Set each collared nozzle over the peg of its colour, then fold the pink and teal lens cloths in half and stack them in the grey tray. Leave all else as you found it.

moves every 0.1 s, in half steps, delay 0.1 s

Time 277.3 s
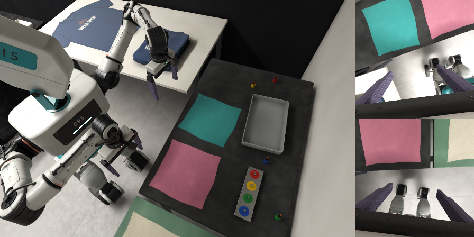C556 R430704336500600500441500419128e379648282 L468683413500600500441500419128e438631480

hold
B500500503
B501500509
B502500518
B502500528
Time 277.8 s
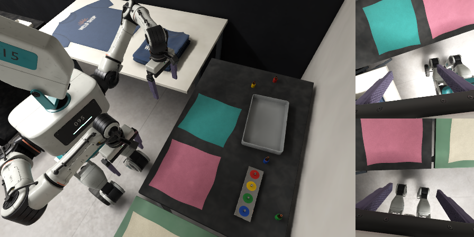C556 R433704338500600500444500417128e382648282 L468683417500600500444500417128e435631482

B502500537
R501500503 L499500502 B503500544
L499500502 B504500551
B505500558
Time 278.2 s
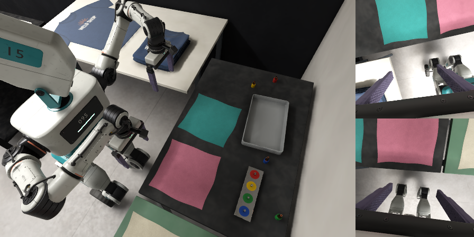C556 R439704348500600500455500411128e397648287 L464683430500600500455500411128e423632492

B505501565
L499500502 B505501570
B506500573
B506500576
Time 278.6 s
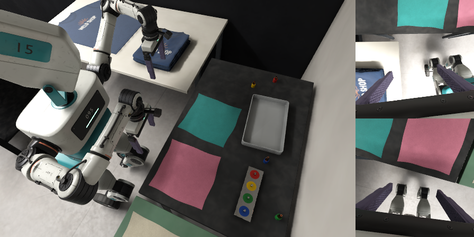C556 R448704366500600500475500403128e420648297 L455683452500600500475500403128e402632503

B506500578
B506501579
B506501578
B506500577
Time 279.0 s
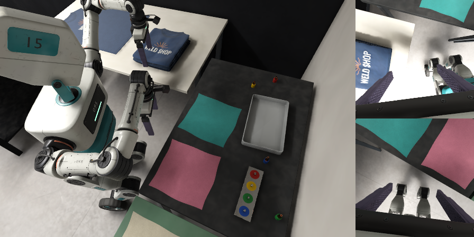C556 R453704389500600500499500400128e443648315 L438683474500600500499500400128e375632510

B505500575
B505500571
B505501567
B505501562
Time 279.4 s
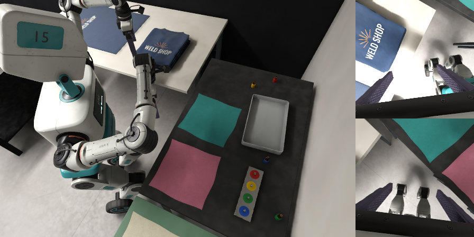C556 R452704410500600500522500402128e459648336 L419683489500600500522500402128e349632511

B504500555
B504500548
B503500540
L502500501 B502500532
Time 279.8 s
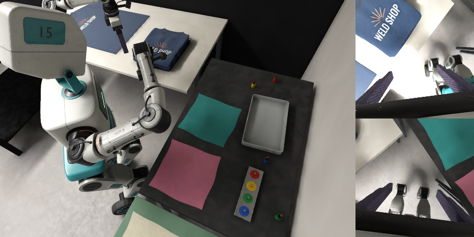C556 R449704425500600500538500407128e468648352 L403683498500600500538500407128e332632508

B502500524
R501500498 L501500498 B501500515
L503500499 B501500506
R501500498 B508500500
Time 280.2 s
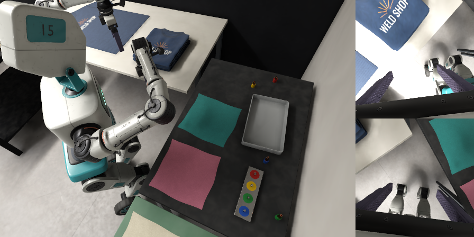C556 R448704428500600500541500409128e470648357 L400683499500600500541500409128e326632506

B521500499
B535500500
R503502502 B546500500
B554500500
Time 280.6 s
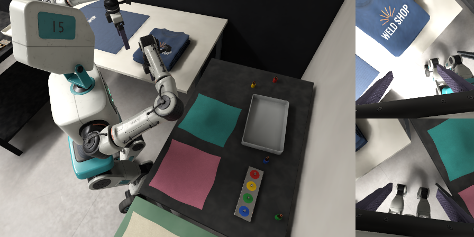C556 R461704434500600500541500409128e483648363 L413683505500600500541500409128e339631512

B557500500
B557500500
B553500500
B544500501
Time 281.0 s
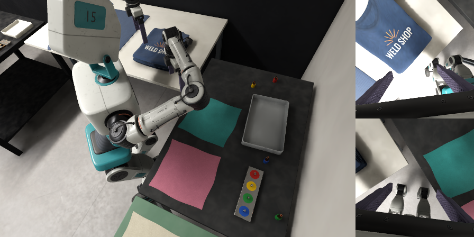C556 R487704445500600500541500409128e506648373 L438683517500600500541500409128e363631522

B533500501
B520500500
B507500498
B500500493
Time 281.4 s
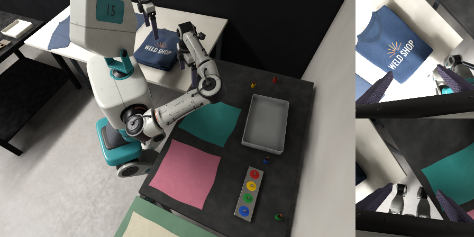C556 R494704448500600500541500409128e515648377 L446683520500600500541500409128e372631526

B499500483
B502500472
L504502500 B504500462
R501500498 B505500454
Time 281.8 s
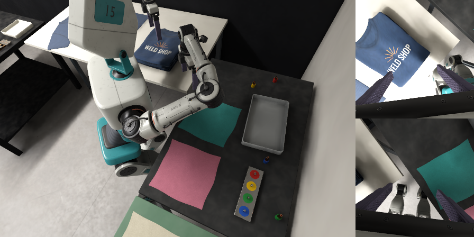C556 R497704441500600500533500406128e512648369 L455683517500600500534500406128e382631529

L501500498 B506500446
R501500498 B506500438
B507499432
B507499428
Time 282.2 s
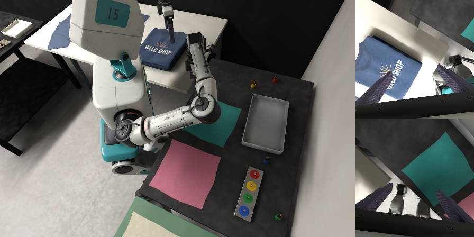C556 R504704425500600500515500401128e506648350 L477683507500600500515500401128e408631533

B507500425
B507500424
L500500500 B507499424
B507499425
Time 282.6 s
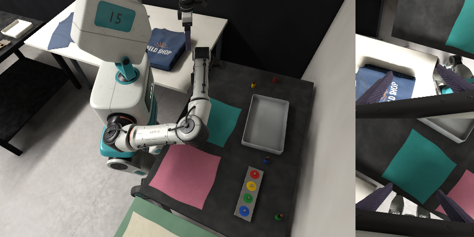C556 R509704403500600500491500400128e493648330 L501684489500600500491500400128e441631530

B507500427
B506500432
B506499438
B505499445
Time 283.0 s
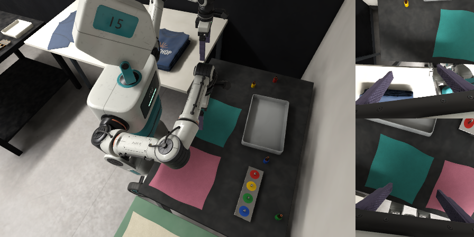C556 R508704383500600500470500405128e477648315 L519683468500600500470500404128e469631521

B504500452
B503500461
B503500471
L499500502 B502500482
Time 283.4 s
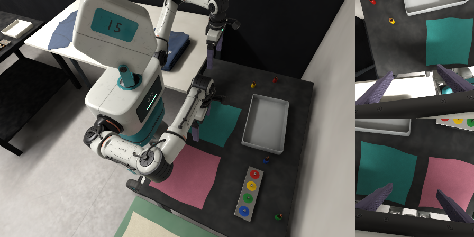C556 R506704371500600500459500409128e466648308 L528683454500600500459500409128e484631514

R501500503 B501500492
hold
hold
hold
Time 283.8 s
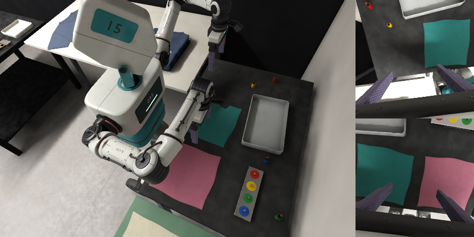C556 R505704370500600500457500410128e465648307 L528683453500600500457500409128e486631513

R521506473499500495460
R544512445496498491460
R560516426495498488460
R567516419495498485500
